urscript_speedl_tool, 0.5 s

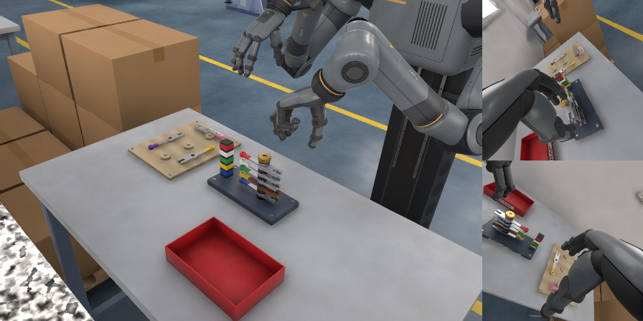R 61 366 1012, 0 100 0, -79 0 -61, 96, tips 17 -13 122, 29 106 123, 6 107 125, -18 107 121. L 129 422 743, 1 100 -1, 77 -1 -63, 49, tips 17 -14 123, 27 -80 125, 6 -80 125, -13 -40 67. Base. Camera 619, 1 55 84, 100 -2 0

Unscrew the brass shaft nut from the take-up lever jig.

speedl(in_tool([0.000, 0.000, 0.000, 0.00, 0.00, 0.00]), a=5) # right
rq_move(0) # right
set_thumb([0.000, 0.000, 0.000]) # right
set_index([0.000, 0.000, 0.000]) # right
set_middle([0.000, 0.000, 0.000]) # right
set_ring([0.000, 0.000, 0.000]) # right
speedl(in_tool([-0.045, -0.112, 0.061, 0.00, 0.00, 0.94]), a=5) # left
rq_move(124) # left
set_thumb([0.000, 0.000, 0.000]) # left
set_index([0.000, 0.000, 0.000]) # left
set_middle([0.000, 0.000, 0.000]) # left
set_ring([0.000, 0.000, 0.000]) # left
set_base([0.000, 0.000, 0.000])
